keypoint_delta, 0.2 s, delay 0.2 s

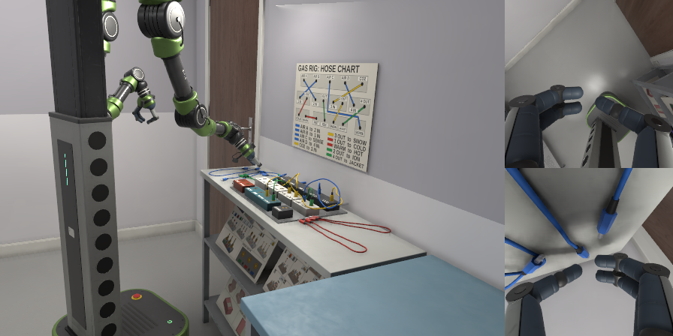R 43 457 1901, 49 71 51, -49 -26 83, 16, tips 0 -17 129, 12 16 130, -12 16 130. L -530 275 1968, -15 94 29, 95 23 -23, 16, tips 0 17 130, 12 -16 131, -12 -16 131. Base. Camera 1334, 1 24 97, 100 -3 0

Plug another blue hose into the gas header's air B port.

R499514499504501492501498500t500500500i500500500m500500500 L500500500496499501504501499t500500500i500499500m500500500 B500500500
